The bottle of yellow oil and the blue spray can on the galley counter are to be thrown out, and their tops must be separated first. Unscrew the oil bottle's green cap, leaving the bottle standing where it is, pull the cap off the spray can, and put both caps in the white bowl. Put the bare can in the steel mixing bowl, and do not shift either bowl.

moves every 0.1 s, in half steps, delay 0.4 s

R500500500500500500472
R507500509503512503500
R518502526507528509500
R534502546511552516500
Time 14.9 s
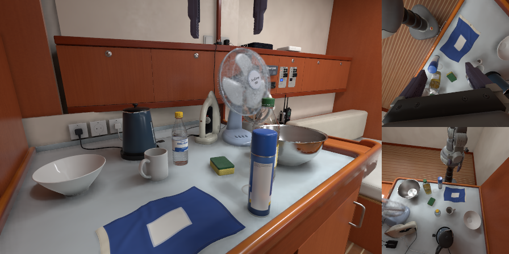C514 R516481335500600500402500519094e562373283

R546504566514570521500
R555506578517584524500
R560506585518590526500
R564508588517592524500
R567510589512594521500
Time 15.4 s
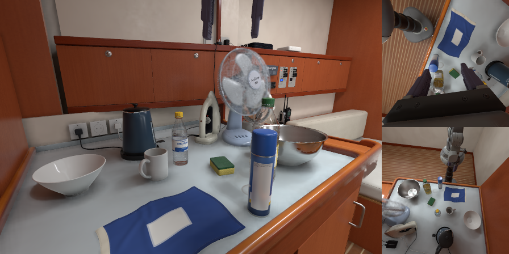C514 R521481342493600507411490545066e564373283

R571516588504594515500
R573520589498596513500
R575528589490594507500
R577532586481594505500
R575538582472592504500
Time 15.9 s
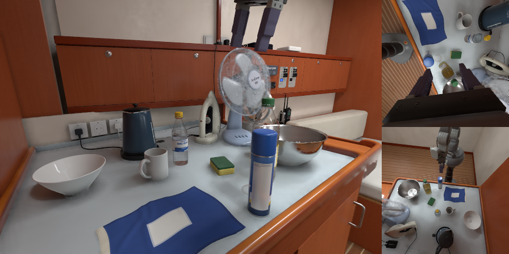C514 R536484362487596525467472590066e566374286

R575540582468592503500
R567548575467588501500
R557558563471582502500
R539562541482568501500
R520558519492548500500
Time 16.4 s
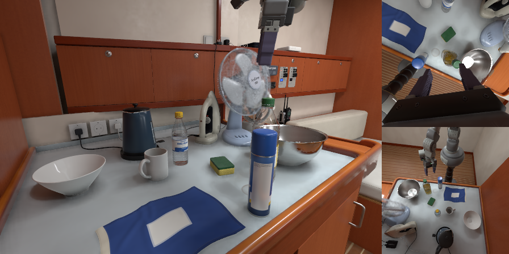C514 R551490380497599517532485594066e562381300

R505540505498526501500
hold
R499506498
hold
hold
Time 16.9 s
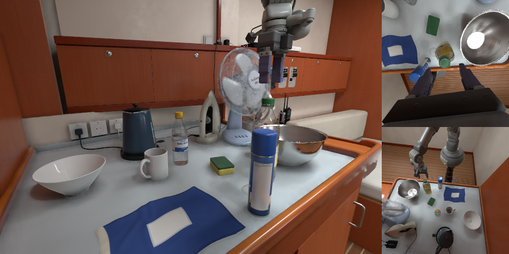C514 R561504391500600500578500563066e557398321

hold
R500498500
hold
R500496500
hold
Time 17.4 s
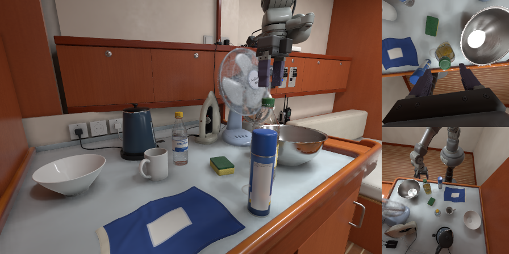C514 R561505391500600500578500562066e557398321

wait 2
R500520500500500500492
R499538498
R499556498
R499558498
R499552498
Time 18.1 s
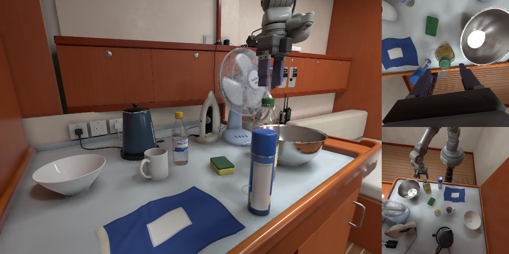C514 R561504391500600500578500562066e557398321

R499538498
R500520500
R500508500
hold
hold
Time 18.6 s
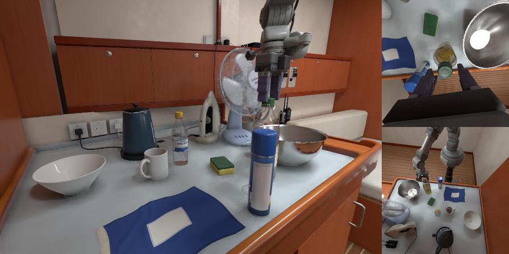C514 R560517391500600500578500563058e556404326

hold
R500498500500500500460
R500498500500500500460
R500498500500500500460
hold
R499500498500500500460
hold
R502504499
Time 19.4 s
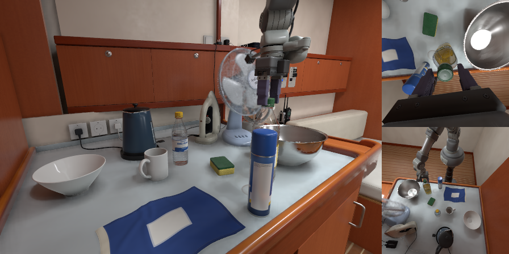C514 R560518391500600500578500562058e556405326

R500514500
R500522500
R500530500
R500534500500498500500
R500534500500490500500
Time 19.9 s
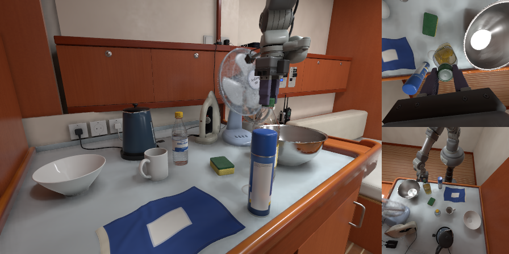C514 R560518391500600500578500563035e556405326

R500534500500478500500
R502534499498462501500
R499534498498448499500
R499534498498436499500
R499534498498442499500
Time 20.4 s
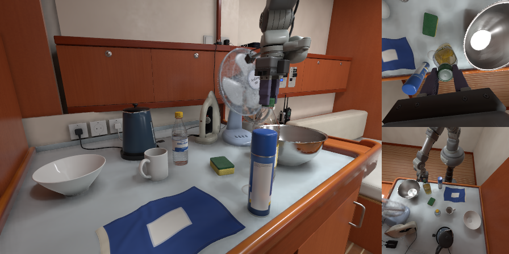C514 R560518391500600501577500564035e556405327

R499534498498462499500
hold
hold
hold
R499532498498476499500
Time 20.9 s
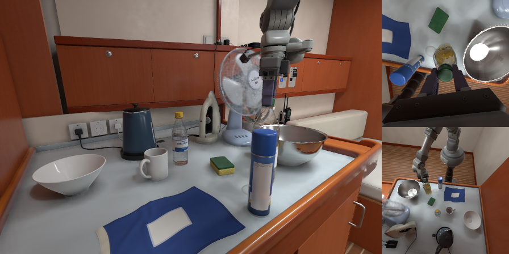C514 R560518391500600501550499587035e559404327

R499530498498450499500
R499530498498422499500
R499528498498406499500
R499528498499390498500
R499526498499378498500
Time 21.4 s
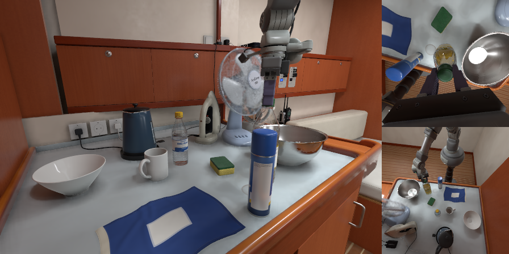C514 R560518391500600501538499593035e561404327

R499524498499372498500e549510513
R499522498499370498500e551510512
R499522498500370500500e549512513
R499522498500368500500
R499522498500368500500
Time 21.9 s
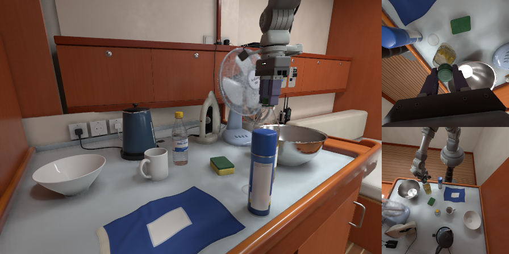C514 R560518391500600500459499591035e570404329

R499520498500370500500
R499520498498370501500
R499520498500370500500
R499520498500370500500
R499520498500370500500
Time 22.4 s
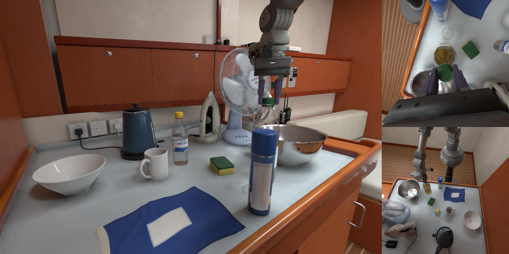C514 R560518391500600501401500512035e580404330

R499520498499370498500
R499520498499368498500
R499520498500368500500e547532512
R500520500500370500500e547534512
R502520499500370500500e545536512
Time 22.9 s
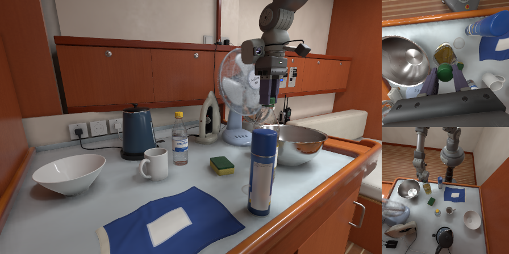C514 R560518391500600501430500429035e588407331

R500520500499370498500e541536511
R499518498500370500500e538534510
R499516498500370500500e536534509
R499514498500370500500e533534507
R499512498500376500500e533532505
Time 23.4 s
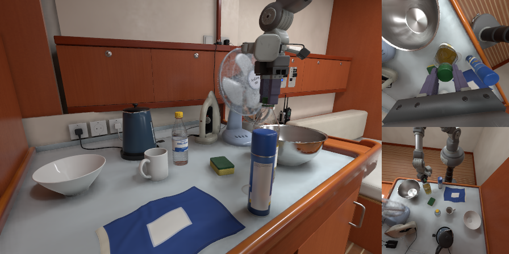C514 R560518391500600500525500403035e598411332

R502512499500414500500
R502510499500456500500
R500498500
R500484500
R499468498
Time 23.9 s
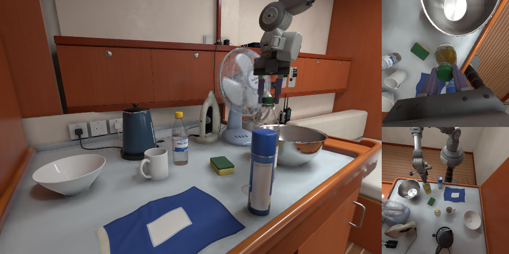C514 R560518391500600500598500478035e607418333

R499456498
R499468498
R500484500
hold
hold
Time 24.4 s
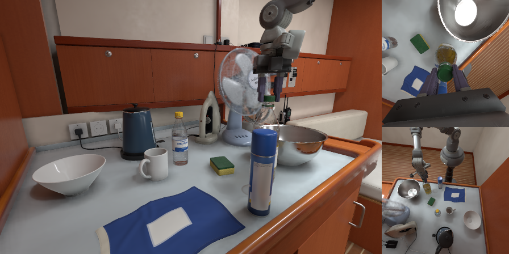C514 R560514391500600500599500489035e608416332

hold
hold
hold
R500502500
hold
hold
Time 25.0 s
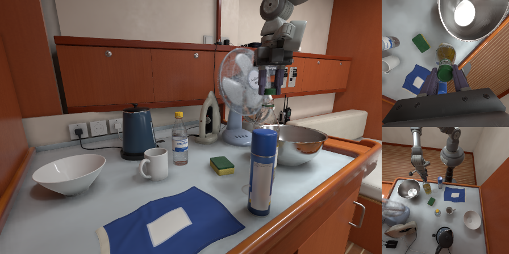C514 R560511391500600500599500489035e608415331

hold
R498474499500508500500
R487450498501520502500
R451446495504534507500
R410462492508542514500
R379482491511546518500
R368492490512546521500e447482505
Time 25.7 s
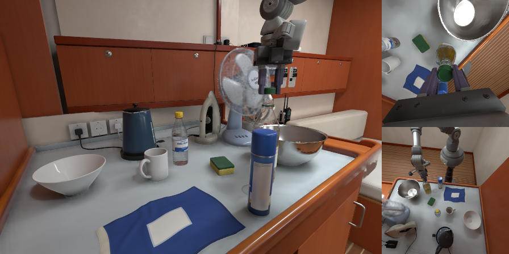C514 R560507391499600500599501484035e607413330

R368498490512546521500e441486506
R369498492512544521500
R369498492512544521500
R369500492512544521500
R369500492510546522500
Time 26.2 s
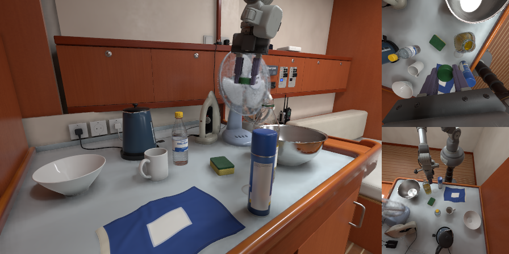C514 R535503389488599510586515451035e596407330

R370500489508546523500
R370502489507544523500
R370502489505544524500
R370504489501544525500
R370506489497544526500
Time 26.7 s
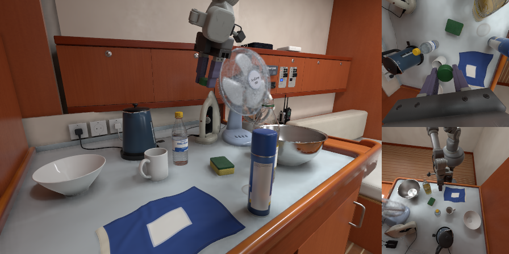C514 R508503387480595523562531428035e580404330

R370508489495544526500
R370508489493542527500e411536494
R370510489489542528500
R372512489487542529500
R372514489486542531500
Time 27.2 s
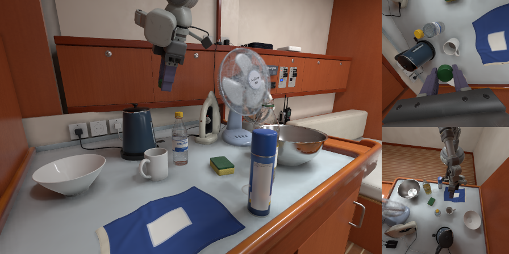C514 R475504384472590532523539411035e553406326

R370514487484540532500
R370514487485540534500
R372516489483540534500
R372516489483540534500
R374516488482540532500
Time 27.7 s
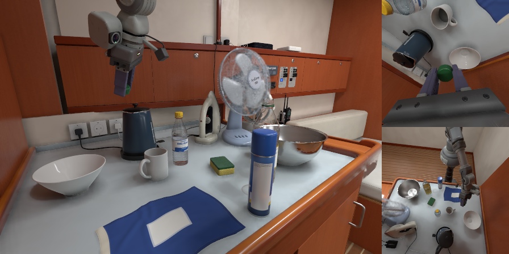C514 R446507381463587533484529406035e534418325

R389514490485536527500
R409510493490528524500
R439506497494520516500
R464504498497512511500
hold
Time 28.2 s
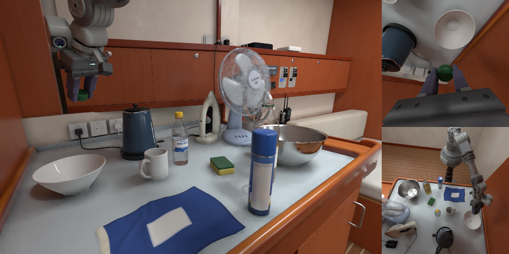C514 R417510378453582534450507414035e515437319

hold
hold
hold
hold
R500502500
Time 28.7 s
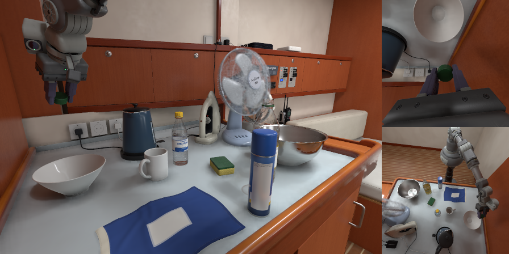C514 R408511378450579536442500419035e509447315

R500508500e501514502
R500520500e501524502
R500530500e501534502
R500540500e500540500
R502550499e500546500
R502556499e500552500
R500558500e500556500
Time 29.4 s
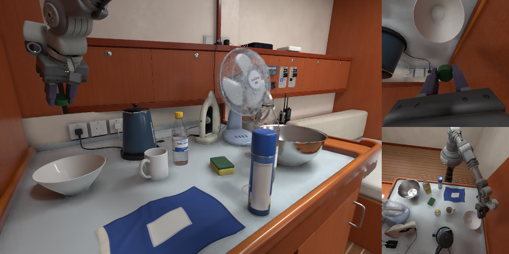C514 R408514378450579536442500419035e509451315

R500546500e500548500
R500542500e500544500
R502540499e500542500
R502550499e500550500
R500552500e500552500
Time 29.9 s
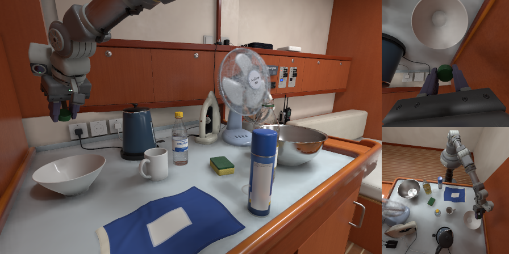C514 R408526378450579536442500419035e509462315

R499546498e500548500
R499544498e500546500
R502548499e500548500
R500552500e500552500
R500544500e500548500
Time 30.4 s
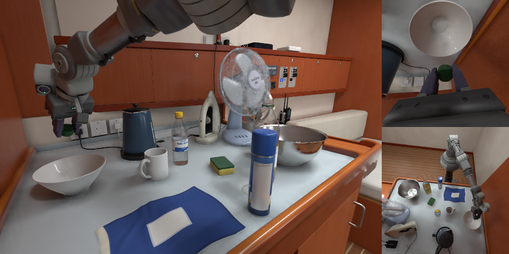C514 R408537378450579536442500419035e509473315

R500544500e500546500
R502540499e500542500
R500546500e500546500
R500540500e500542500
R500538500e500540500
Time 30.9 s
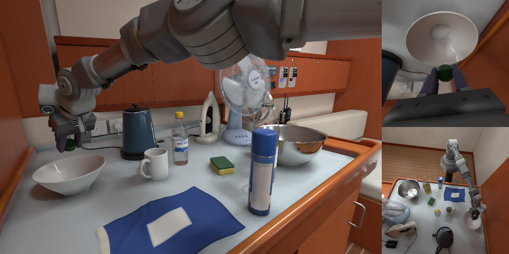C514 R408547378450579536442500419035e509484315

R502536499e500538500
R501544498e500544500
R499548498e500550500
R500550500e500552500
R500546500e500550500
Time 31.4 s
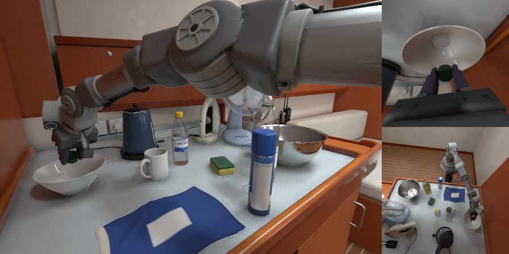C514 R408557378450579536442500419035e509493315

R502542499e500546500
R500532500e500538500
R500520500e500526500
R500508500
hold
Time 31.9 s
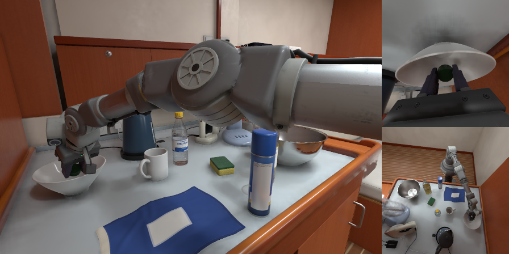C514 R408567378450579536442500419035e509503315

hold
R502500499500500500531
hold
R500500500
hold
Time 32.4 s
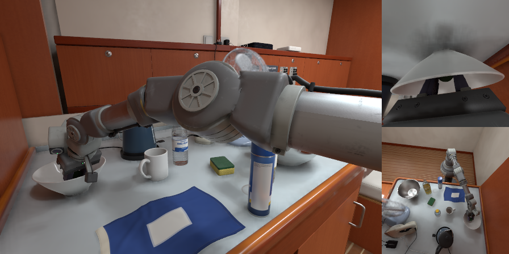C514 R408571378450579536442500419035e509508315

hold
hold
R502496499
R507480494
R516458489
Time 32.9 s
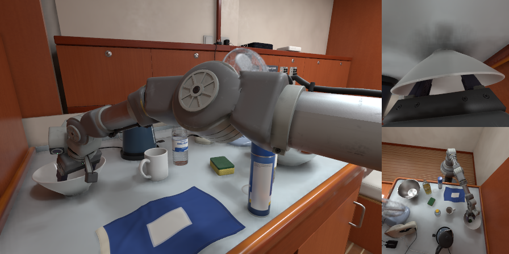C514 R408572378450579536442500419066e509508315

R526434482
R535418478498502501500
R551408475498510501500
R571408471498520499500
R594420473496534499500
R614436476493544498500
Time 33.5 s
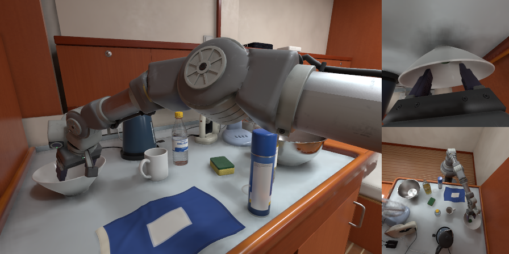C514 R411564376450578536442500419066e514493316

R625448479493554498500
R627452480493556498500
R629454478493558498500
R629456478493558498500
R631458477493560498500
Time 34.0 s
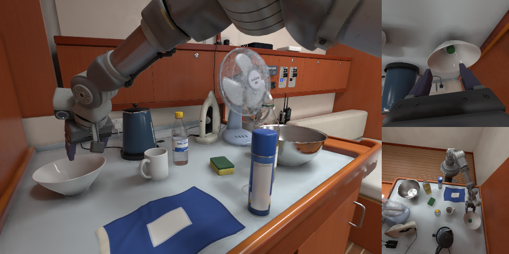C514 R430546370458579544425498433066e524464305

R631458477493560498500
R633460477493560498500
R632462475493560498500
R632466473493560498500
R632468473493560498500
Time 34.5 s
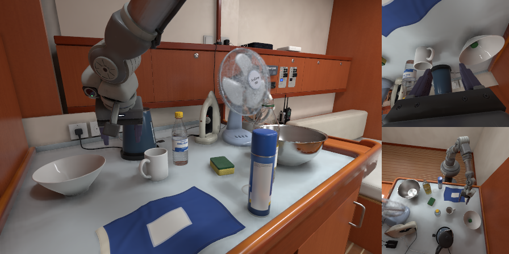C514 R457536366478582554405495468066e531449291

R634468472491560498500
R633470470491562498500
R633472470491562498500
R632474469493562498500
R632474469493560498500
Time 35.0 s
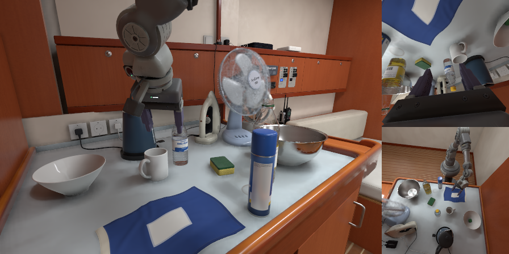C514 R490527360505585553402495519066e545438279

R632476469493560498500
R627482470491558498500
R615492473493554498500
R581512485495536497500
R545526496497518497500
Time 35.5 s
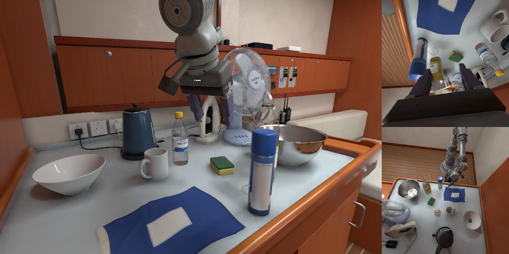C514 R520521353527587540422496562066e557432273

R517526501
hold
hold
hold
hold
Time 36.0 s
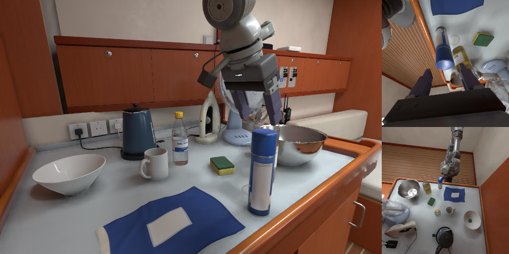C514 R540522350538588527443499582066e561431273

R502520501500500500514
R507540504
R511558509
R512564511
R513566509
R512564507
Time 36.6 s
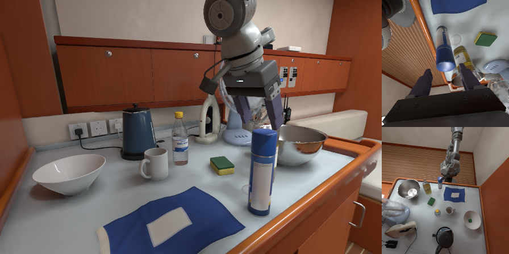C514 R540524350539588527443500582066e560432273

R510552506
R507540504
R505522503
hold
hold
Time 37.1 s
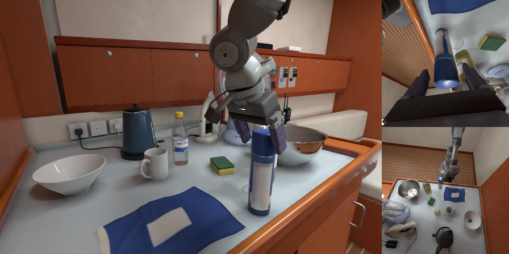C514 R543539352539588526444500583080e554434279

hold
hold
R500500500500500500460
R500500500500500500460
R500500500500500500460
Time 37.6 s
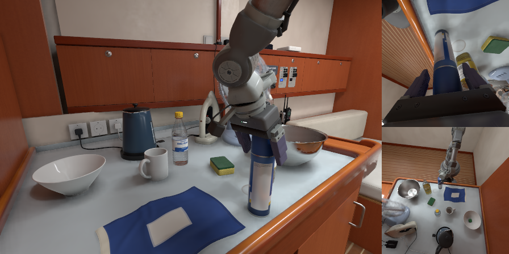C514 R544544353539588526443500582080e552436282

R500498500
R500498500500500500460
R500498500500500500490
R504494493500500500490
R513488480500500500490
R519488472
R519500472
R513506480495500497500
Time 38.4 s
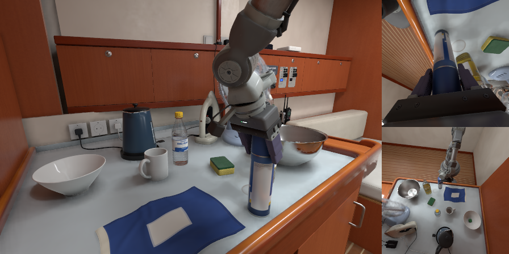C514 R544544353539588526443500582060e552436282

R508504485489500491500
R504496491477500484500
R506492492459502472500
R506494490454502471500
R505496488464502477500
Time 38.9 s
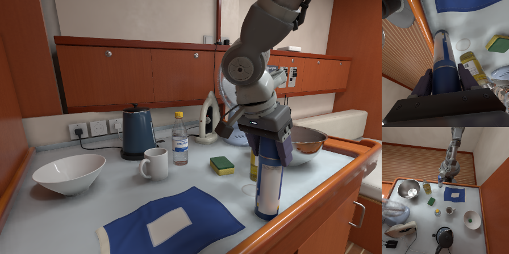C514 R548544348539588526443501582060e555434279

R501498496
R503494497
R501482502
R496468509
R494468508
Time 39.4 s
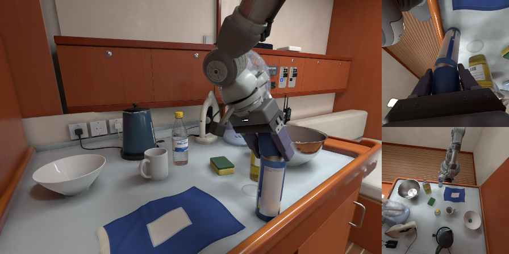C514 R548542347553585506446528580060e549438286

hold
R499494502
hold
hold
hold
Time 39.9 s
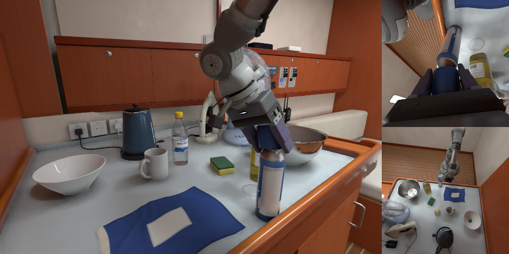C514 R548537348553584504447530579060e550438286

hold
R497472503500498500500
R486448508500494500500
R451446516503480503500
R412466525506464507500
R380490532507450509500
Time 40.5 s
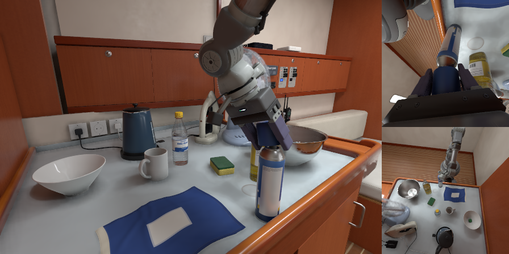C514 R547537348554584504447530579060e550438285

R368504533507444510500
R366512532508442512500
R363516531508442512500
R363518529508442512500
R361518529510440512500
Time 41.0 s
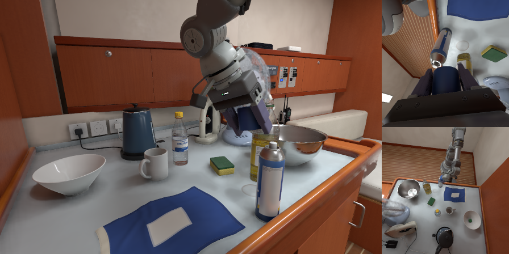C514 R534529352549586516431526568060e549437283

R363518529510440512500
R361520529508440514500
R363524529508442512500
R363524529508442512500
R362526525508442512500
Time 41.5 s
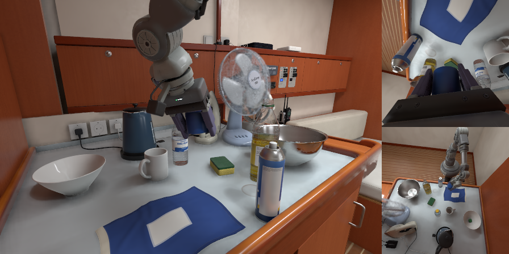C514 R500532360527587541405516527060e539442286

R362526525508440514500
R363528524508442514500
R363530524508442514500
R363532522508442512500
R362532520508442512500
